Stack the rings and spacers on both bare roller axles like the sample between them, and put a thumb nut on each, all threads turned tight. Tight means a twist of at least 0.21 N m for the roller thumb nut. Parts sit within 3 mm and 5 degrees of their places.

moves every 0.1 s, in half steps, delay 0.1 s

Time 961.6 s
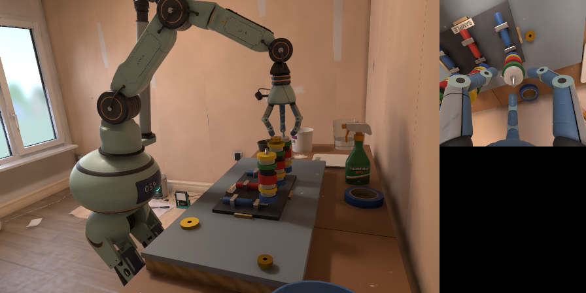C514 R546549482500600500596500530059t500462646i532519646m468519646e469453496

R483420486
R464454471
R443492453
R427520438
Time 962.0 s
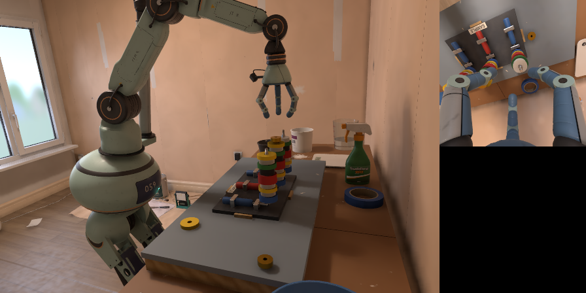C514 R541535477501600500595500530061t500461646i533519646m467519646e461447496

R418532432
R418534432
R415536432
R415536432
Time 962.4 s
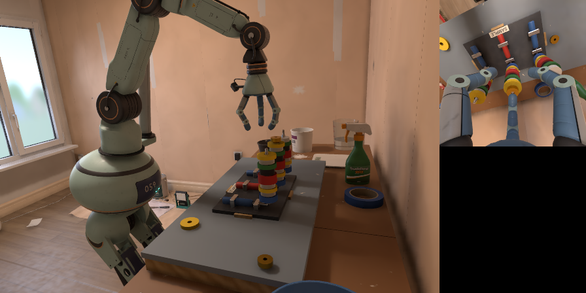C514 R521543461501600500595499530061t500461646i533519646m467519646e450441491

R418534432
R418534432
R418534432
R418534432
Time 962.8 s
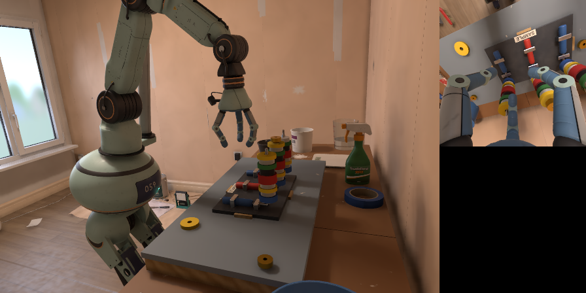C514 R503550447501600500595499530061t500461646i533519646m467519646e444439488

R417536431
R417536433
R418534435
R420536433
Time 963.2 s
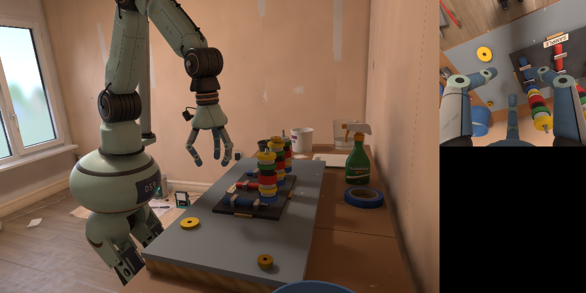C514 R485558432500600501595499530061t500461646i533519646m467519646e441440481

R425542439
R434552447
R456572465
R481586485
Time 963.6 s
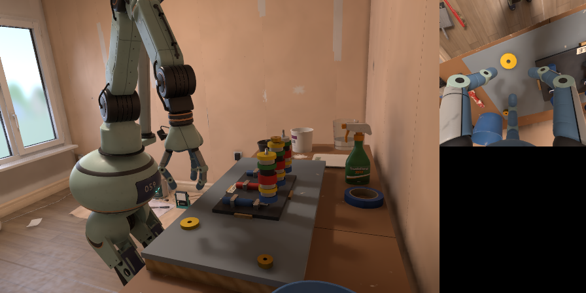C514 R471570421500600501595499530061t500461646i533519646m467519646e442444471

R496578496
R500556500
R499530501
hold
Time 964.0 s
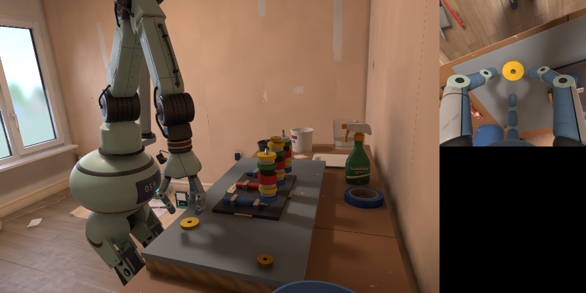C514 R471583420500600500595500530061t500461646i533519646m467519646e446450464

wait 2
R500500500
R500504500
R501524501
R501544501
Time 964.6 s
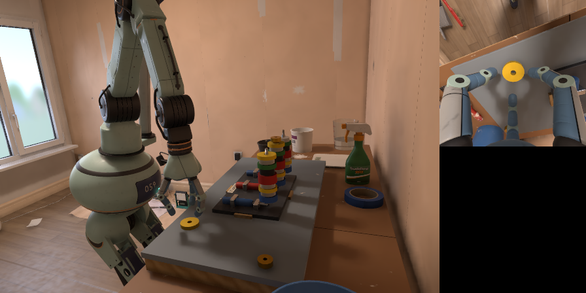C514 R471584420500600500595500530061t500461646i533519646m467519646e447451463

R501544501
R500532500t500505500i496497500m505497500
R500518500t500511500i490494500m510494500
Rt500511500m510494500
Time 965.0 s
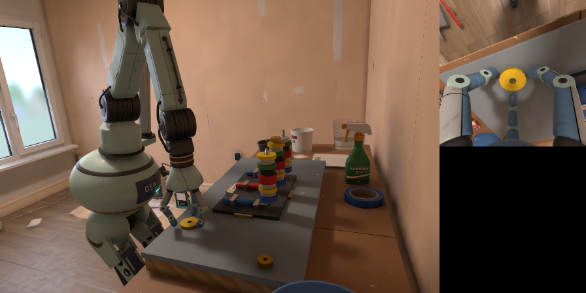C514 R471592420500600500595500530056t500464646i531518646m469518646e450456460

R500502500t500502500i497498499m504498499
Rt500504498i494496497m507496497
Rt500505498i492496497m508495497
Rt500506499i492496498
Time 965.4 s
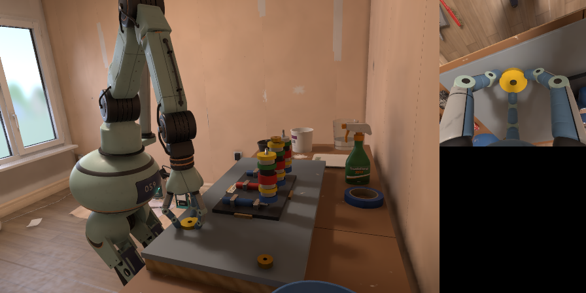C514 R471592420500600500595500530044t500470646i526515646m474515646e450456459

R500496500t500506499
R500480500
R501458501m508497498
R506432503
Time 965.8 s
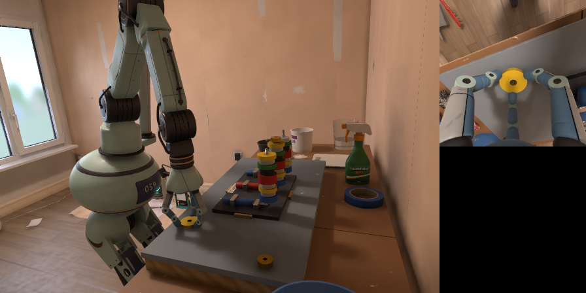C514 R471591420500600500595500530043t500471646i526515646m474514646e449455460

R513414510
R534420528
R556436546
R569450555
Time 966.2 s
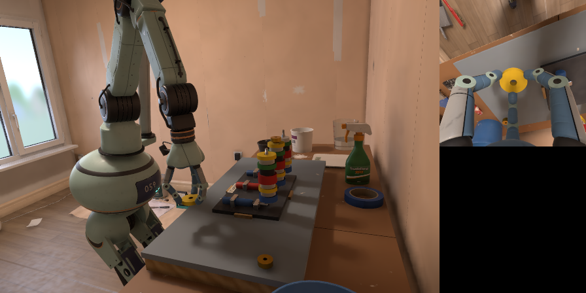C514 R476573425500600500595500530043t500471646i526515646m474515646e445445473

R576452560
R576454560
R576454560
R576454562
